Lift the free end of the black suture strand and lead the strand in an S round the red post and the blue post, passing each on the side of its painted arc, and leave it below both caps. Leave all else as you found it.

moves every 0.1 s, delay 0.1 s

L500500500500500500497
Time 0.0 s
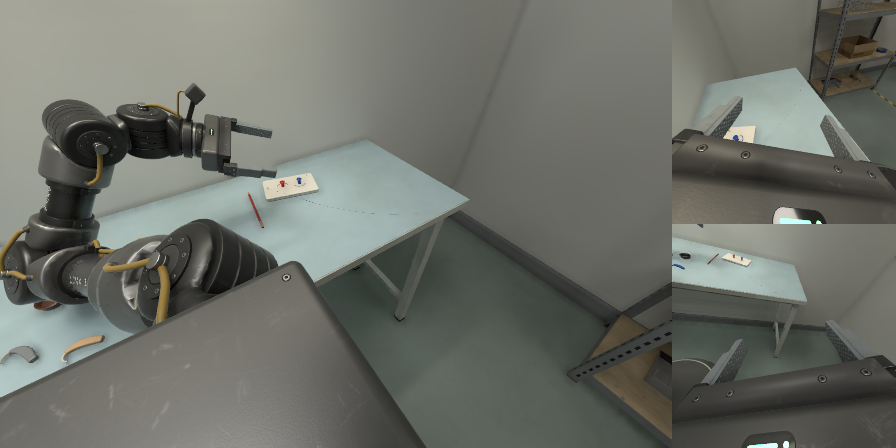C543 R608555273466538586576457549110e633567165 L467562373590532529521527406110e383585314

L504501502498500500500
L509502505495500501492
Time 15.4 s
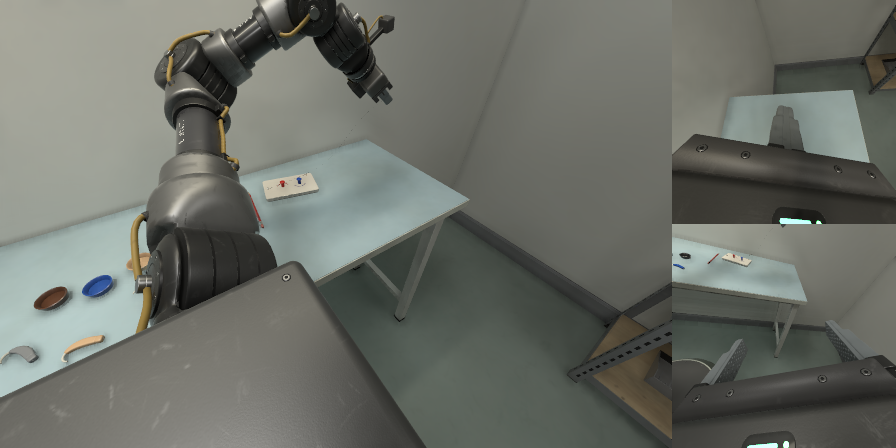C543 R608555273466538586576457549110e633567165 L534551417558564551541531414000e439529374

L509529447493496502500e513487500
L508533450493496504500e518479498
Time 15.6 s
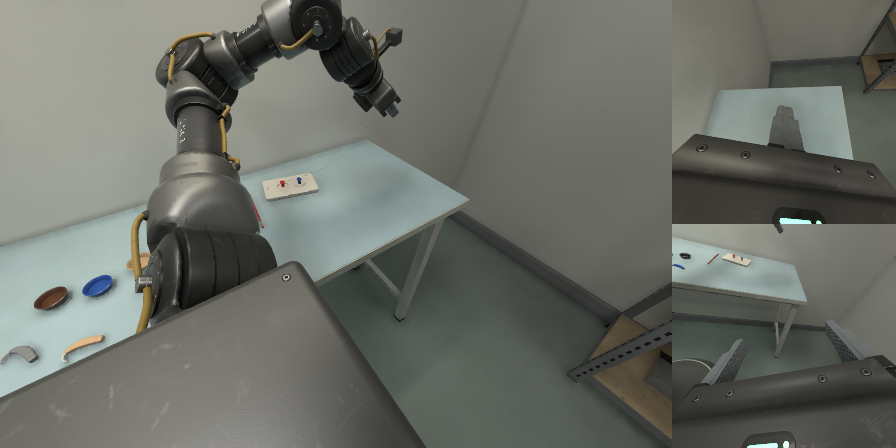C543 R608555273466538586576457549110e633567165 L537555406557565550543528414000e440528374

L511538455493495506500e528473498
L514543461493494508500
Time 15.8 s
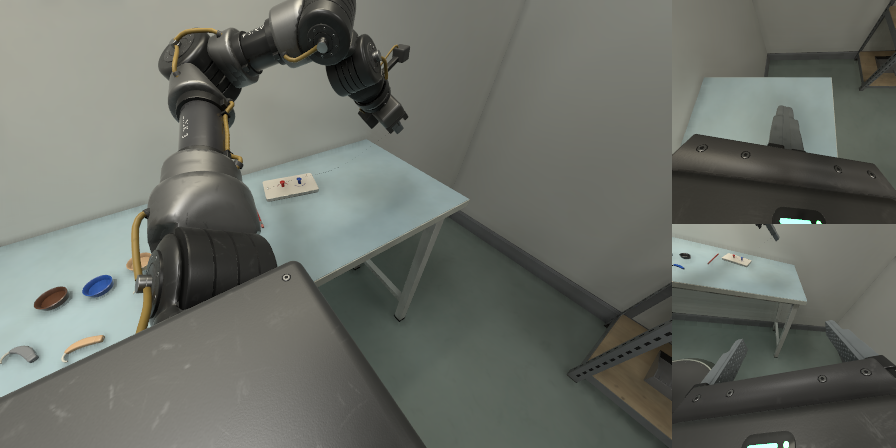C543 R608555273466538586576457549110e633567165 L538562396554568549545525415000e443524374

L515549467493493509500
L514553475493493509500
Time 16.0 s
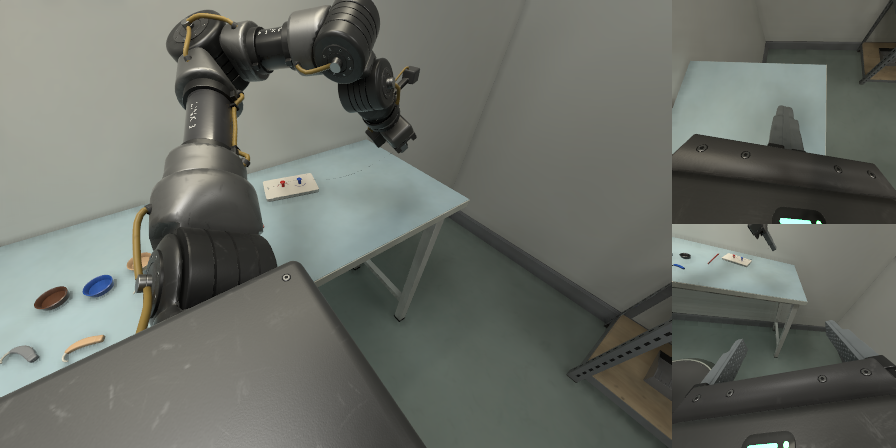C543 R608555273467538586576457549110e633567165 L541570388549573548548524416000e451519374

L512555488494495506500
L511554502495496502500e524520510
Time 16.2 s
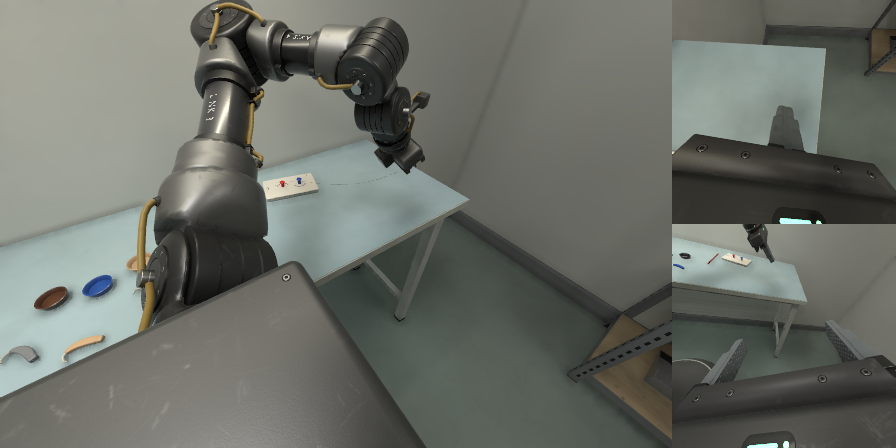C543 R608555273467538586576457549110e632567165 L544580383541578547551523417000e461516375

L513550518496497498500
L516544528496498497500
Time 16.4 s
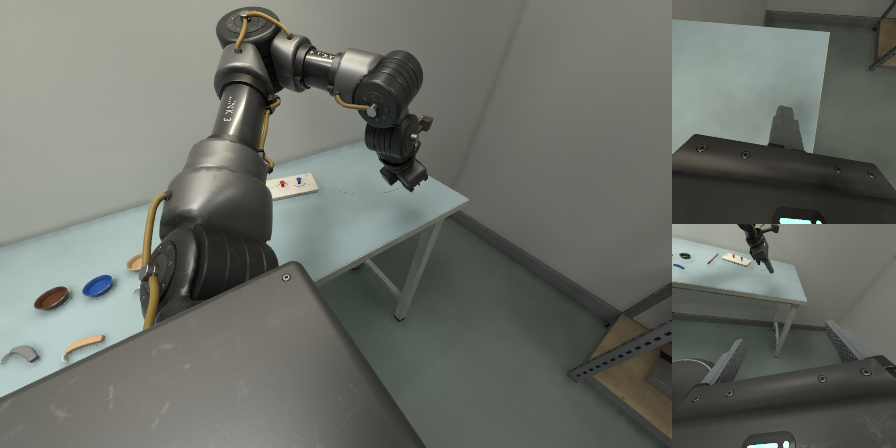C543 R608555273467538586576457549110e632567166 L546592383538580546553522418000e467520376

L517531540497498498500
L515518549499498499500
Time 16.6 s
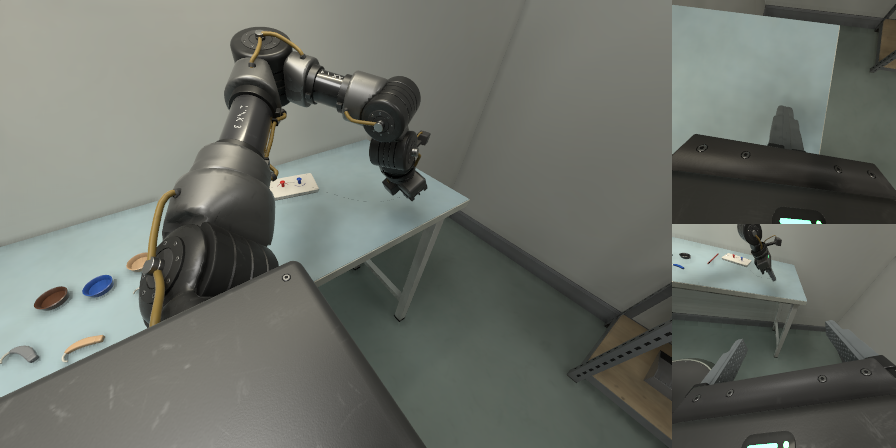C543 R608555273467538586576457549110e633567165 L550601387539581544555518418000e469526378

L511509555501498500500
L506506559502498500500
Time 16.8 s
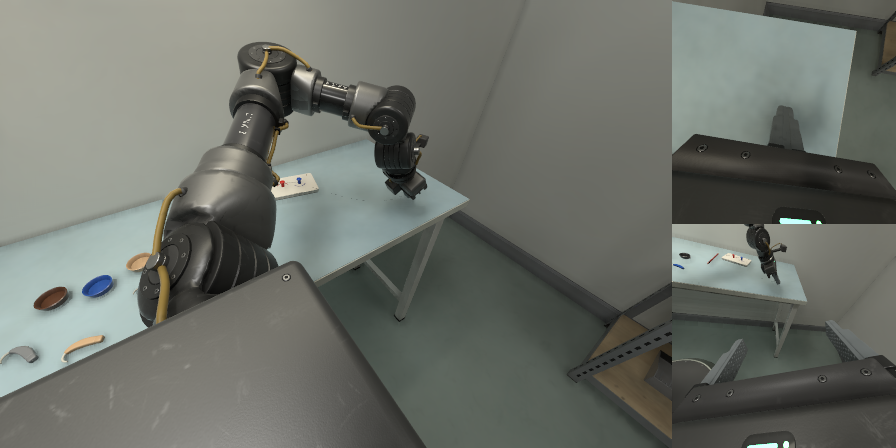C543 R608555273467538586576457549110e633567165 L553606397538582543556517419000e469531380

L501504561502498500500
L497502562502499500500
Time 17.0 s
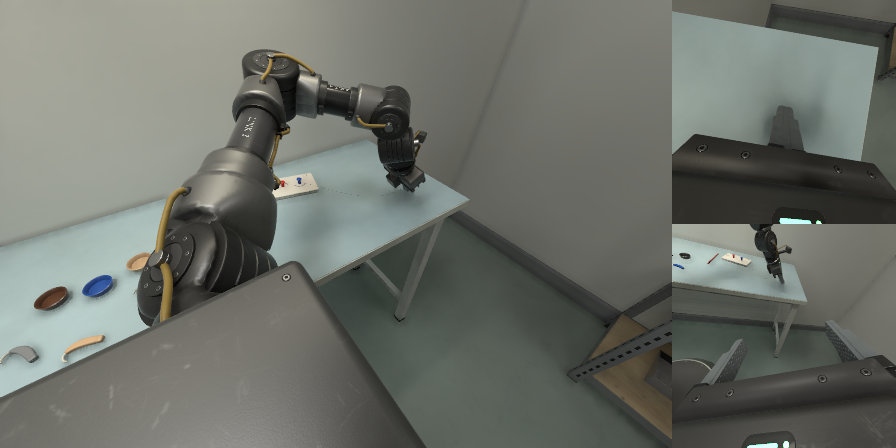C543 R608555273467538586576457549110e633567165 L554607408537582545557518420000e470533380

L492500562503500501500
L488499561504500502500
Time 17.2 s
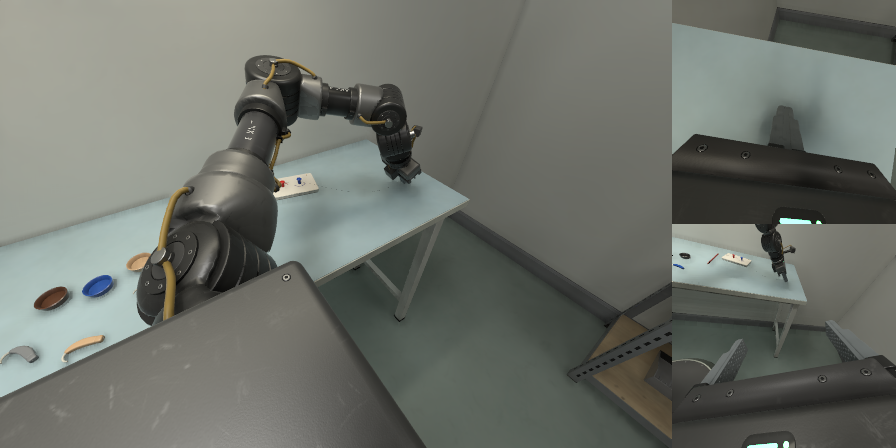C543 R608555273467538586576457549110e633567165 L554608420536581546558519421000e470535381

L485499560505501502500e502511502
L483499557506502503500e503512502
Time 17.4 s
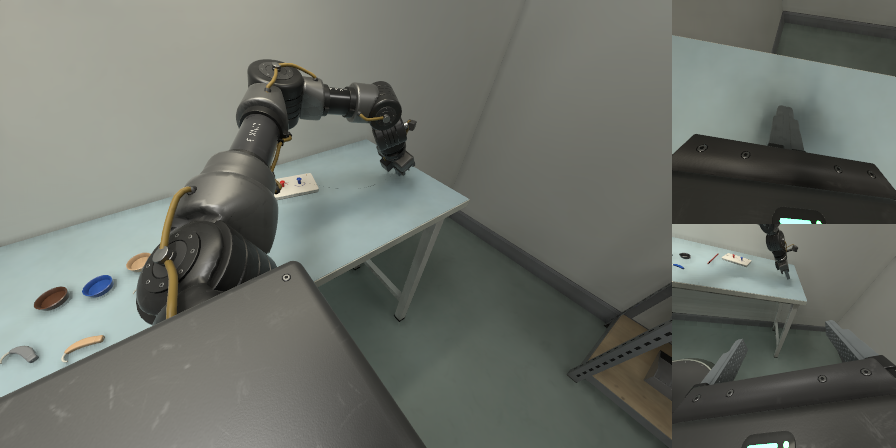C543 R608555273467538586576457549110e633567165 L552609432535581547557521421000e471537381

L482499550506502503500
L484498541505502502500
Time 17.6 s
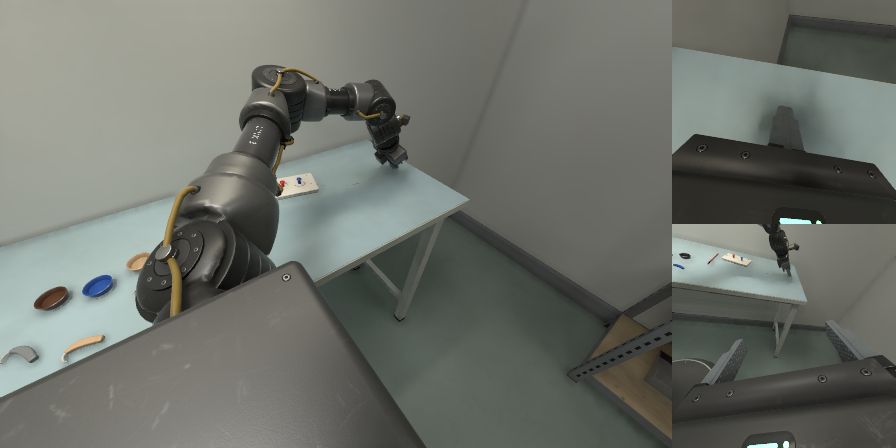C543 R608555273467538586576457549110e633567165 L549609443534580549556525421000e472539382

L487497530504502502500
L491498519503501501500
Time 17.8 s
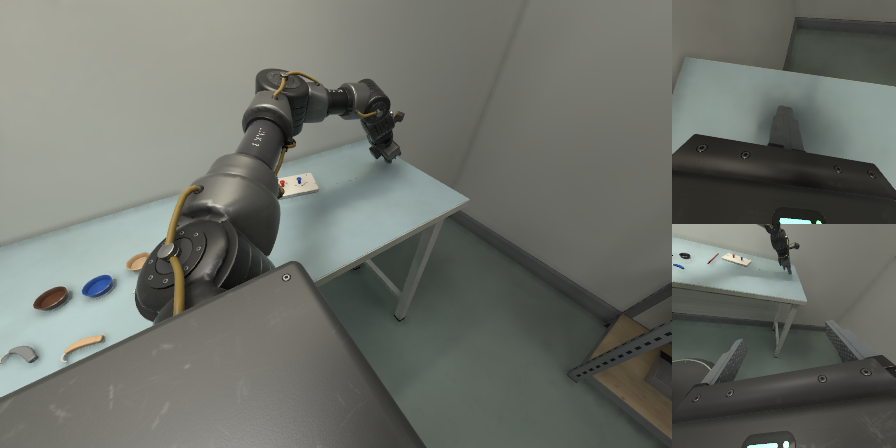C543 R608555273467538586576457549110e633567165 L546609451533579551554528421000e473540382

L495499509
L498499504501500500500
